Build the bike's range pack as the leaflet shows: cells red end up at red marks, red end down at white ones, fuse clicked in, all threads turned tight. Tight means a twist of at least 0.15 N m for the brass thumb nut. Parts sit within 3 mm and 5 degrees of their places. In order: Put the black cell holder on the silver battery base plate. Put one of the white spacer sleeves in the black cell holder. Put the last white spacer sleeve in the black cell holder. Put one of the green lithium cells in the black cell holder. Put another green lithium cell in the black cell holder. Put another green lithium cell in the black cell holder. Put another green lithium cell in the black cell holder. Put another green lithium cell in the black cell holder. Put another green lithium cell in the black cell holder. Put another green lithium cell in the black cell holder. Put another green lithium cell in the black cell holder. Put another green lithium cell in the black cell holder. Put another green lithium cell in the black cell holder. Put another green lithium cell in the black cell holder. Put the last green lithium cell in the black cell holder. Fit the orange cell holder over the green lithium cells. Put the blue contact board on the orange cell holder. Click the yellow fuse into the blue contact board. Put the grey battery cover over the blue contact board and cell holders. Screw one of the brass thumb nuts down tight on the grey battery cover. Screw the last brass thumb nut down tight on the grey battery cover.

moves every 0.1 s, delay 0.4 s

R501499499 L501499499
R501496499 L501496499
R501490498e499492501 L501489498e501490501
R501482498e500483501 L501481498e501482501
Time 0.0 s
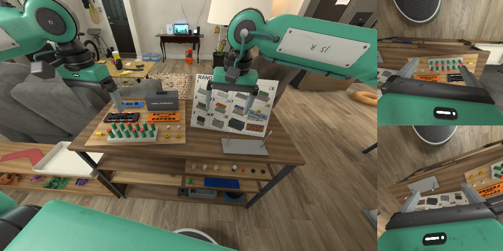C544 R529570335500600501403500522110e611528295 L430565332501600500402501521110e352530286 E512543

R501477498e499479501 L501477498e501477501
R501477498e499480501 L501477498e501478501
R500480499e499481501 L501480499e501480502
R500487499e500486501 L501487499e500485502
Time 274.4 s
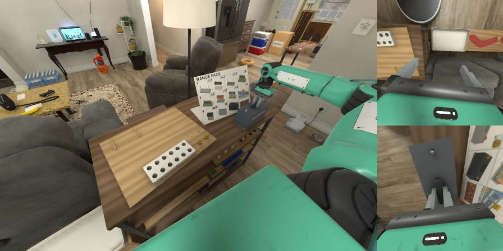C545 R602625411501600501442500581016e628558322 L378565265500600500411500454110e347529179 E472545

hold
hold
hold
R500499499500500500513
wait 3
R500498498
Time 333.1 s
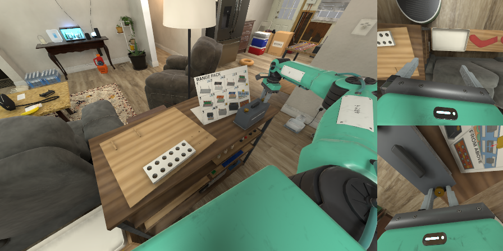C545 R619624424500600500480500598032e620558331 L378565265500600500411500454110e347529180 E472545

R499499499500469500500
R499498499500495500500
R500498499500523500500
R500498499500544500500
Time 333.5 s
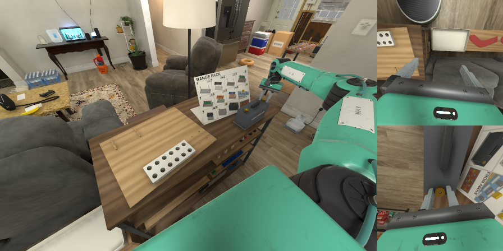C545 R619624423500600500415500552032e620559331 L378565265500600500411500454110e347529180 E472545

R500498499500553500500
R499498499500555500500e498497501
R499498499500555500500
R499498499500555500500
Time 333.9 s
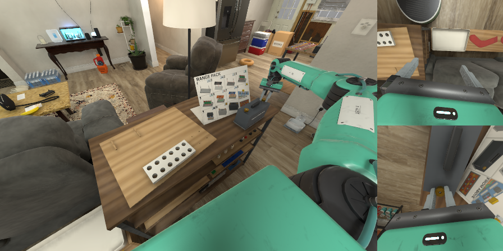C545 R619624424500600500419500558022e620558331 L378565265500600500411500454110e347529180 E472545

R499498499500555500500
R499498499500555500500
R499498500500554500500e497498502
R499498500500555500500
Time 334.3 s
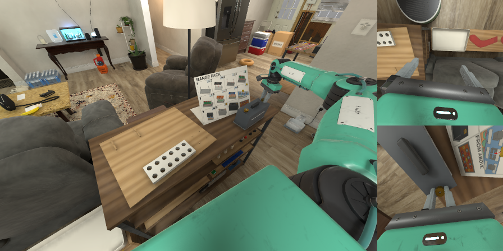C545 R619625424500600500488500599022e620558331 L378565265500600500411500454110e347529180 E472545

R499498500500555500500
R499498500500554500500
R500498500500554500500e497498503
R500498500500555500500
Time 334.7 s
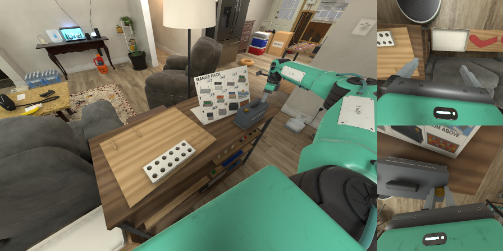C545 R619624423500600500566500575022e620558331 L378565265500600500411500454110e347529180 E472545

R500498501500555500500
R500498501500555500500
R500498501501555500500e498497502
R500498501501555500500
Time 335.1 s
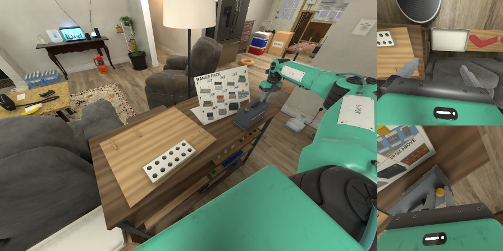C545 R619624423500600500600500502022e620558331 L378565265500600500411500454110e347529180 E472545

R501498500500555500500
R501498500500555500500
R501498500500555499500
R501498500500555499500e497497502
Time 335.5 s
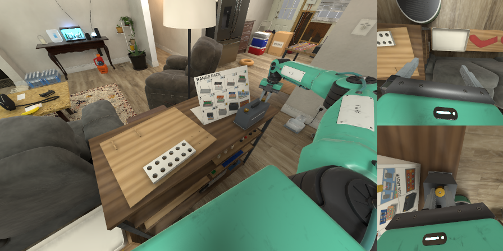C545 R619625423500600500569500427022e620557331 L378565265500600500411500454110e347529180 E472545

R501498500500555500500
R501498500500555500500
R501498499500555500500
R501498499500551500500
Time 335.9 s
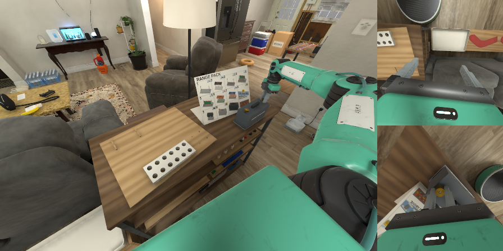C545 R619625423500600500492500400022e620557331 L378565265500600500411500454110e347529180 E472545

R501498499500532500500
hold
hold
hold
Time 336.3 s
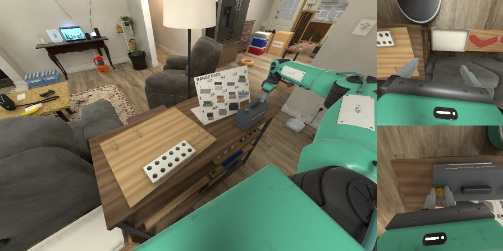C545 R619625423500600500421500439022e620557331 L378566265500600500411500454110e347529179 E472545

R500498499500499500510
R501498499500494500500e496495504
R500498499500475500500
R499498498500455500500
R500499498500447499500
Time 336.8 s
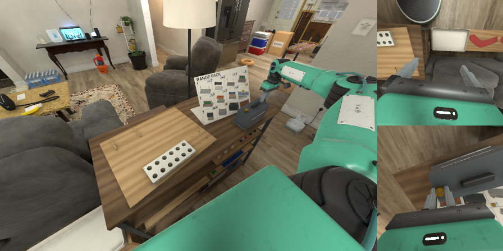C545 R619625424500600501411500454022e620557331 L378566265500600500411500454110e347529179 E472545

R500499499500446500500
R499499499500445500500
R499498498501445500500
R500498498501445500500
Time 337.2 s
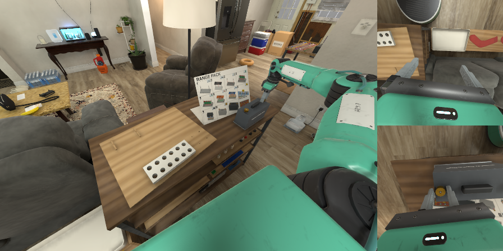C545 R619624424500600500433500426032e620556331 L378565265500600500411500454110e347529179 E472545

R500498499500446500500e497498501
R500499499500445500500
R500499499501445500500
R500499498501446500500
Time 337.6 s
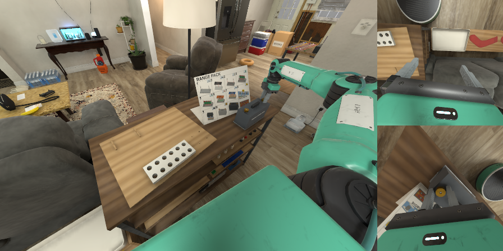C545 R619625423500600500510500400032e620557331 L378565265500600500411500454110e347529179 E472545

R500498498500446500500
R500498499500446500500
R499498499501445500500e498497502
R499499499501445500500
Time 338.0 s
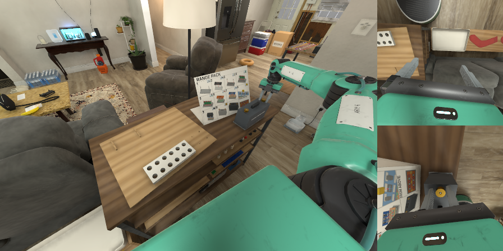C545 R619625424500600500580500440032e620558331 L378566265500600500411500454110e347529179 E472545

R499498499501445500500
R500499498500445500500
R500499498500446500500
R500498499500446500500
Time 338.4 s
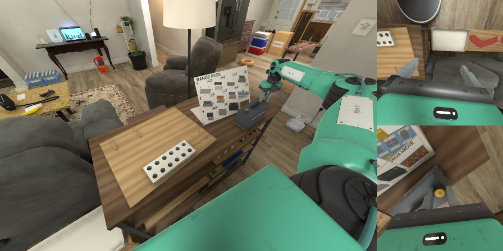C545 R619625424500600500598500519032e620558331 L378566265500600500411500454110e347529179 E472545

R500498499500445500500
R500499498501445500500
R500498498501446500500e499498502
R500498498500446500500
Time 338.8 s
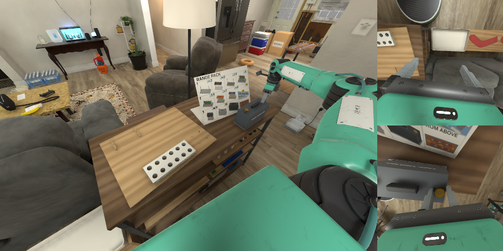C545 R619625424500600500552500585032e620558331 L378566265500600500411500454110e347529179 E472545

R499498499500446500500
R499499499500445500500
R500499499500449500482
R500498499501470500500
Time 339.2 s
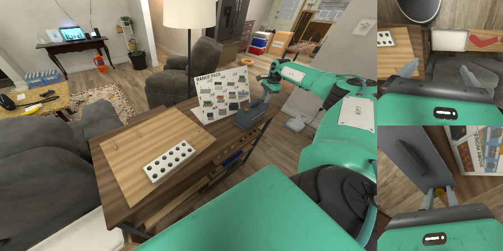C545 R620625423500600500472500596032e620558331 L378565265500600500411500454110e347529179 E472545

R499498499501495500500
R500498498500523500500
R499498498500544500500e498497502
R499498499500553500500
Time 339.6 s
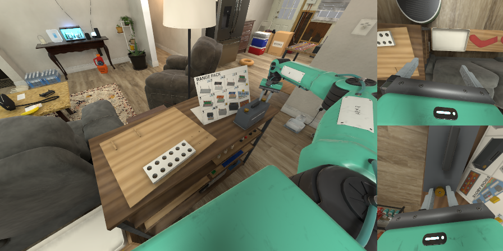C545 R620625423500600500411500546024e620559331 L378565265500600500411500454110e347529179 E472545

R499498499500555500500
R499498499500555500500
R499498499500554500500
R499498499500555500500e497497503
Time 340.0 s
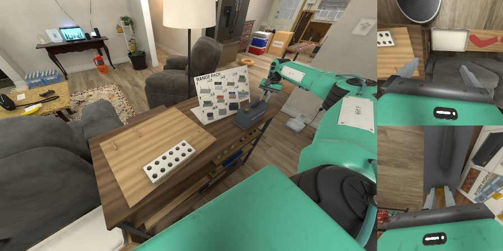C545 R620625423500600500426500567022e620559331 L378565265500600500411500454110e347529179 E472545

R499498499500555500500
R499498500500555500500
R499498500500555500500
R499498500500554500500
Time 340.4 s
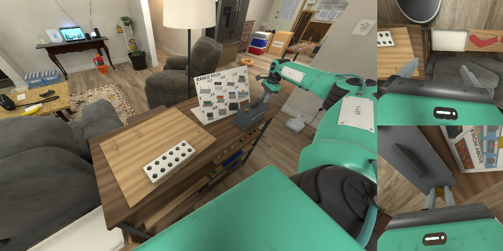C545 R620625424500600500500500600022e620559331 L378566265500600500411500454110e347529180 E472545

R499498500500554501500
R499498500500555500500e497497502
R500498501500555500500
R500498501500555500500
